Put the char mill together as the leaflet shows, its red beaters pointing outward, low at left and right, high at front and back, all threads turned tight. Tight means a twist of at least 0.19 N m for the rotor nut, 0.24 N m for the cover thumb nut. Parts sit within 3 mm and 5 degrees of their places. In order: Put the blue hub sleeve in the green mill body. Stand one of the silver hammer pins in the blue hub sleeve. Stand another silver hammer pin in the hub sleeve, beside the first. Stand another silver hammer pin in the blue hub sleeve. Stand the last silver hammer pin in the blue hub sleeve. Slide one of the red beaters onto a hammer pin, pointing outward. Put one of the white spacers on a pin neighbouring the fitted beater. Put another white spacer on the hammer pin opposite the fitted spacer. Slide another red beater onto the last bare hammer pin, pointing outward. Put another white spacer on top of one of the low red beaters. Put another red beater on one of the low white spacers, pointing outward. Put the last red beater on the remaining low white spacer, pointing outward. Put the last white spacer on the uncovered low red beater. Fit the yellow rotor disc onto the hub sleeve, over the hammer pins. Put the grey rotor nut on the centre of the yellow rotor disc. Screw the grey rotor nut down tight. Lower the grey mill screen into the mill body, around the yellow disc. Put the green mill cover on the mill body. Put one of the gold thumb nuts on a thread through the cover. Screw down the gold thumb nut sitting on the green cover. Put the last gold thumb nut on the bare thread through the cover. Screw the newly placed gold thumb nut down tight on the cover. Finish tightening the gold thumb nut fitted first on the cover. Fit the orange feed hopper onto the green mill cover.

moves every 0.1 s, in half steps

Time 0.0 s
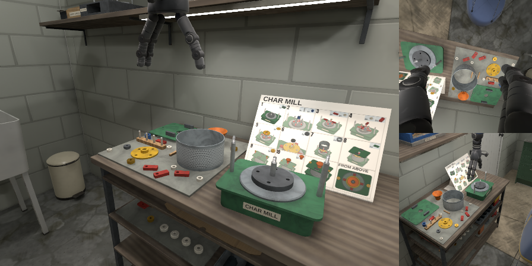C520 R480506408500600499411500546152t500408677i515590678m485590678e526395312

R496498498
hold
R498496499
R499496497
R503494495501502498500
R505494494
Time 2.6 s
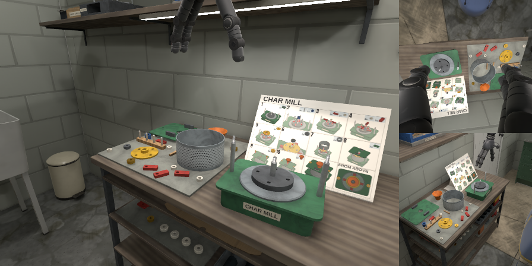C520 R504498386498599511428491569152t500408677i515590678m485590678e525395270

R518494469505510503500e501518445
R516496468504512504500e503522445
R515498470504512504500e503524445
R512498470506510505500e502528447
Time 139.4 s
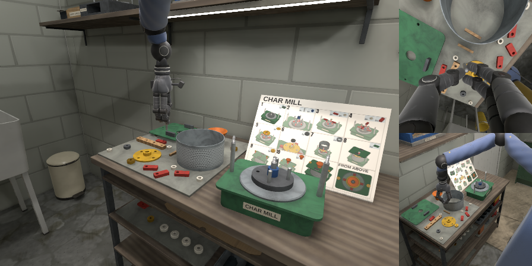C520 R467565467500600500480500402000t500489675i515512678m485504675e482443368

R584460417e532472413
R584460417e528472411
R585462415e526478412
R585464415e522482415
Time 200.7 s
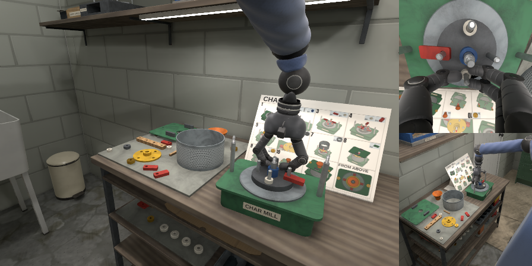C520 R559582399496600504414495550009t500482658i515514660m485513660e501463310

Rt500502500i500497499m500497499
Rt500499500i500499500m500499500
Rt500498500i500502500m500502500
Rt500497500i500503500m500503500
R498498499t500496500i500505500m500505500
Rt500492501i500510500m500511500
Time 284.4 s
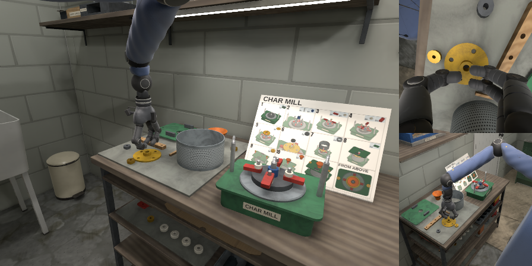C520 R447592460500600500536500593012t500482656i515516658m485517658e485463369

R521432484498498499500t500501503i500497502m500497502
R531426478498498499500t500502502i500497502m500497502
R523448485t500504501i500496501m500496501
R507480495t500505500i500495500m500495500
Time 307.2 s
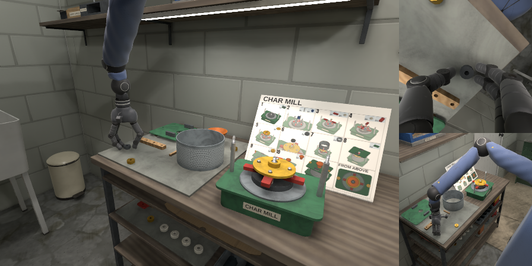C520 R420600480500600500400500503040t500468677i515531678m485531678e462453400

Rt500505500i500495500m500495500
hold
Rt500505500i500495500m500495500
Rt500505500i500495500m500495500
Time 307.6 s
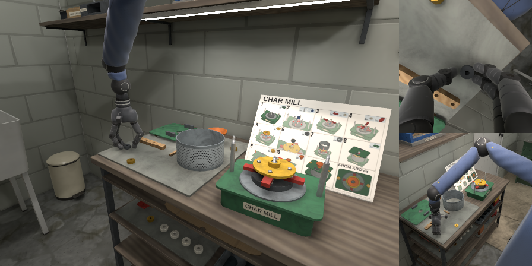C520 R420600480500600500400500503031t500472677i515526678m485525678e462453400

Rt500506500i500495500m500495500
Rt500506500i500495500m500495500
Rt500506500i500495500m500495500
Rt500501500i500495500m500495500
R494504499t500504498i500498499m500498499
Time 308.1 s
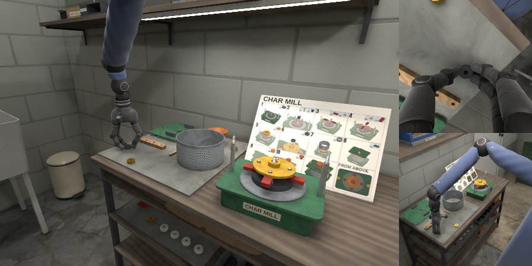C520 R420600480501600500400501503023t500474678i515521678m485520679e461453400

Rt500508497i500496498m500496498
Rt500513496i500495498m500495498
Ri500494498m500494498
R499498497t500511497
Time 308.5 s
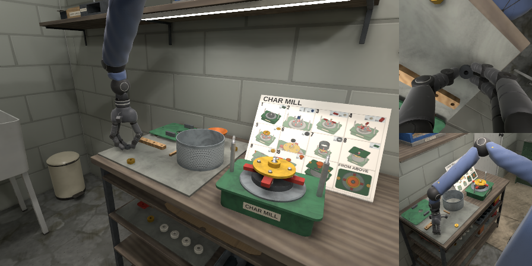C520 R420600480501600500400501503021t500477676i515521678m485520678e462453400

R503494495500498500500
R513486488500494500500i500493498m500493498
R524476483500490500500
R538468474500484500500
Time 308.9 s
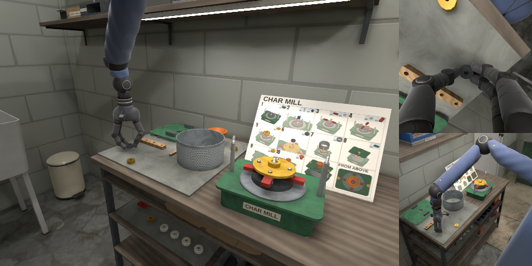C520 R424597477500600500400500497021t500477677i515521678m485520678e464450397

R548464466500480500500e525462459
R560458456500476500500e528452449
R571452451500472500500e533452438
R581448444500468500500e535450430
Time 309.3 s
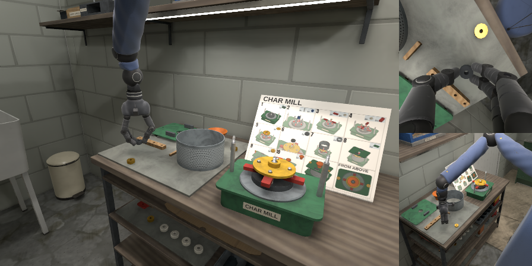C520 R439588467500600501403500478021t500477677i515521678m485520678e470440385

R591448438498466499500e530444426
R592446436498464499500e529450423
R592446436498464499500e546484407
R593448435498464499500e560514393
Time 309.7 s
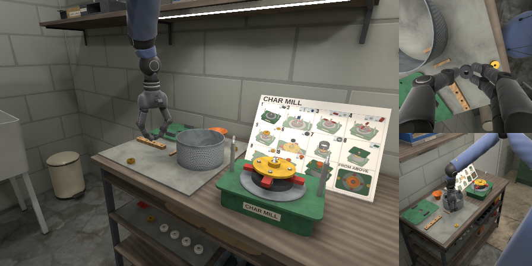C520 R459576453500600501412501452021t500477677i515521678m485520678e479430366

R596452434498464499500e550512400
R597450435498464499500e540508406
R592450436498464499500e528492411
R593450435498462499500e527502415
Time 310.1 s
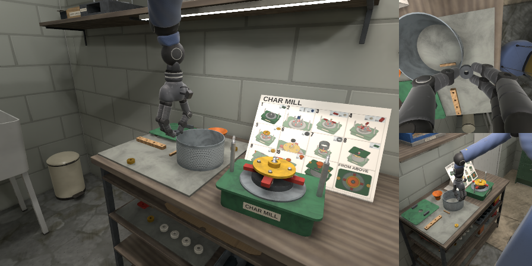C520 R481566439500600501429500430021t500477677i515521678m485520678e488430343

R595450435498462499500e522502419
R596454434498464499500e518502424
R596452434499464497500e515506425
R596456434499462497500e511502434
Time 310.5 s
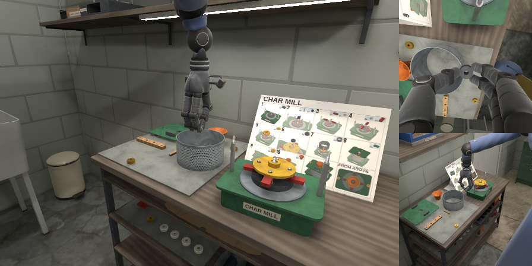C520 R503556424500600501452500412021t500477677i515521678m485520678e492430324

R596460434499462497500e503488445
R596468434498462499500e499484457
R596476434498462499500e506508456
R595490435499462497500e512528459
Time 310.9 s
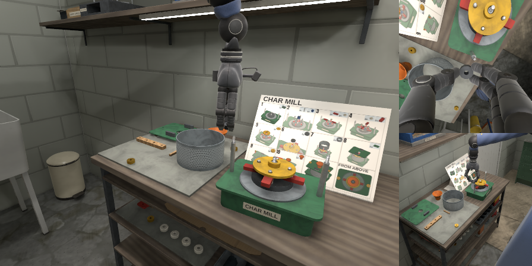C520 R524551410499600501479500402021t500477677i515521678m485520678e493428312

R596504434499464497500
R587514438499466497500
R579518445499468497500e510528485
R565524454499474497500e515544487
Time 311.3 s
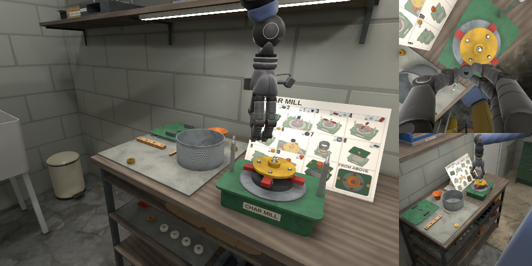C520 R544555397499600500504500400021t500477677i515521678m485520678e495433305

R553526461499478497500
R540524469499484497500
R531518478499488497500
R518512487499492497500
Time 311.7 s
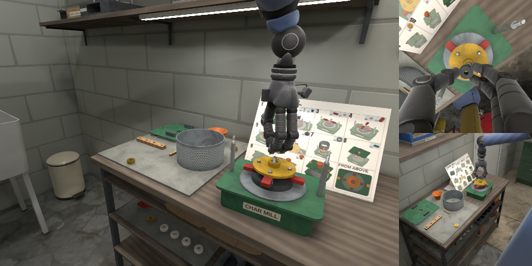C520 R553560391500600500516500401021t500477677i515521678m485520678e497438303

R508506493499496497500e506524501
hold
R498500499500500500500
hold
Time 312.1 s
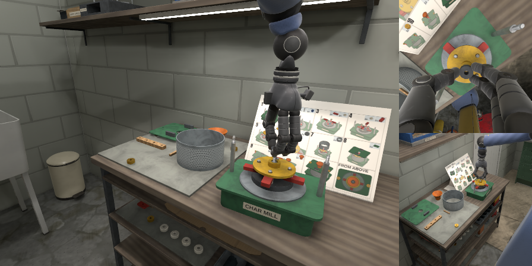C520 R554561390500600500517500401021t500477677i515521678m485520678e497440302

R496496500
hold
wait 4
R496494503
hold
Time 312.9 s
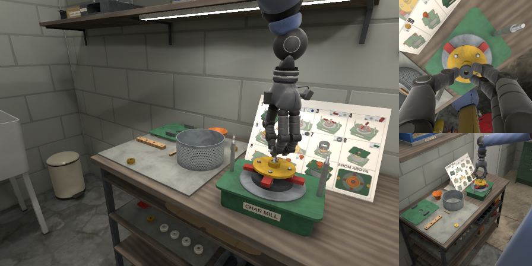C520 R554561391500600500517500401021t500477677i515521678m485520678e497440302

hold
Rt500508497i500492497m500492497
hold
R496498498
R496502496
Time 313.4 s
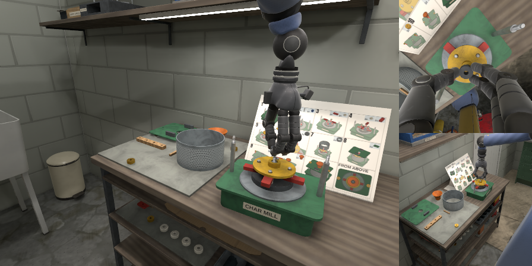C520 R554561391500600500517500401021t500476677i515521678m485519678e497440302

R494508495
R494508495
R496508498
R497508501
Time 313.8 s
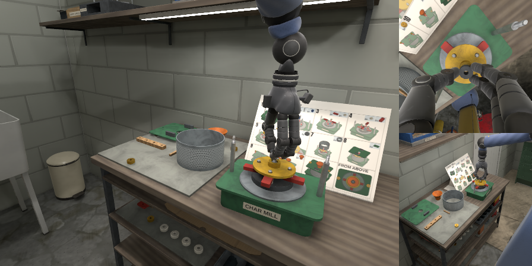C520 R553564390500600500517500401021t500476677i515521677m485519678e497441301

R497508501
R496506500
R496502500
hold
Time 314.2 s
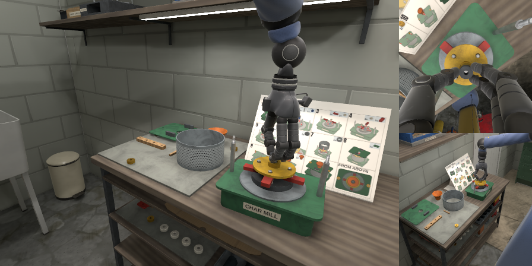C520 R553566390500600500517500401021t500476677i515521677m485519678e498442302

R497498501500506500500
R497498501500538500500
R499498502500572500500
R500498500501590498500
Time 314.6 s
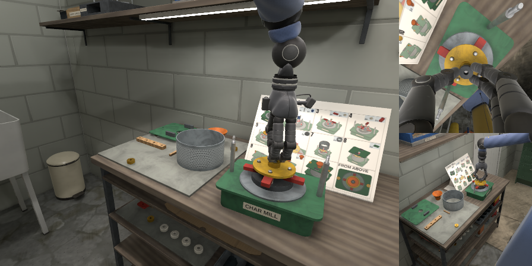C520 R553566390500600500489500401021t500476677i515520677m485519678e498445301

R500498500501592498500e505526498
R500498500502592501500
R500498500502586501500
R498498499500554500500
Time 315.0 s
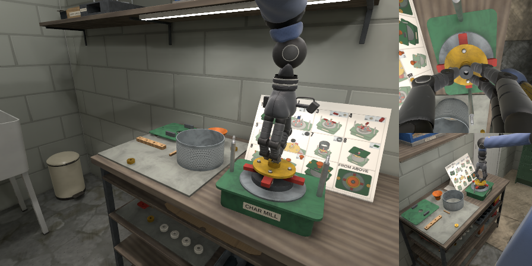C520 R553566390500600500429500430021t500477676i515520677m485519678e499450299

R498498499
hold
R498498499500500500500
hold
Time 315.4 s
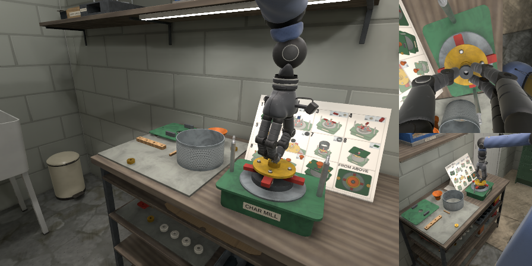C520 R554566390500600500423500436021t500477676i515520677m485519678e499451299

hold
Rt500505499i500497499m500496499
Rt500499500i500499500m500499500
Rt500498500i500501500m500501500
Rt500497500i500503500m500503500
Rt500497500i500504500m500504500
Rt500493500i500508500m500510500
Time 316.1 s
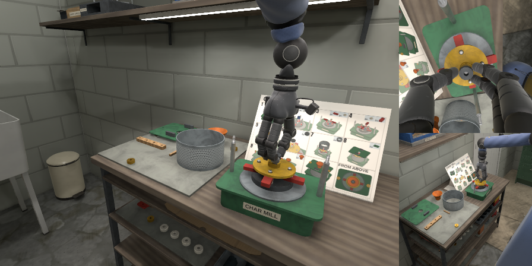C520 R554566390500600500423500436029t500472677i515524677m485524678e500451299

Ri500508501m500510500
Rm500507500
hold
hold
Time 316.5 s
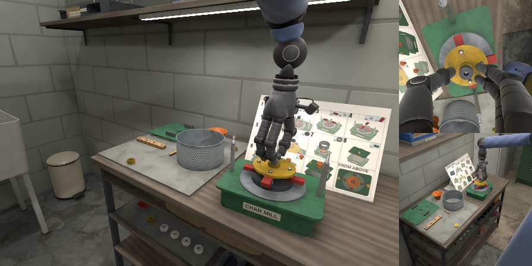C520 R554566390500600500423500436042t500467677i515531678m485532678e499451299

R480496508
R452496521
R438498512
R446498487e498500472
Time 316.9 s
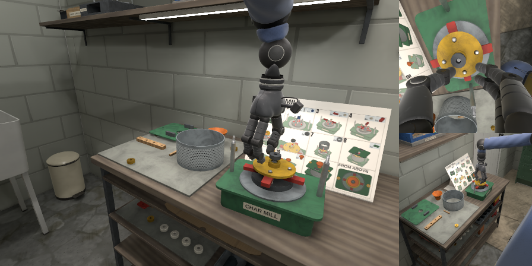C520 R545566392500600500423500436042t500467677i515531678m485532678e499451297

R476498477
R512498490
R535498502
R544498493
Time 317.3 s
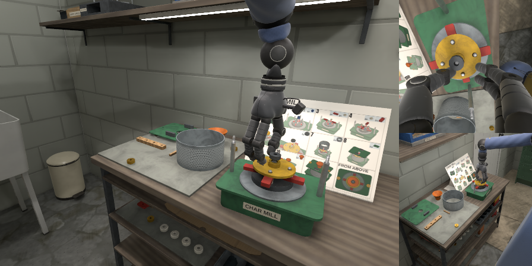C520 R547566390500600500424500435043t500466677i515531678m485532678e499450296

R538498474
R521496457
R504496451
R487496454t500506499
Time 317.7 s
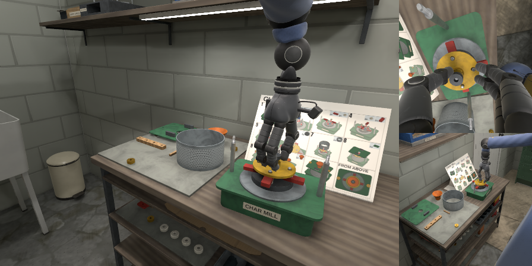C520 R552567382500600500423500436047t500462678i515531678m485532678e499451291

R491494473t500508498
R513492504t500508498
R520494537t500505499
R504498560e505500565
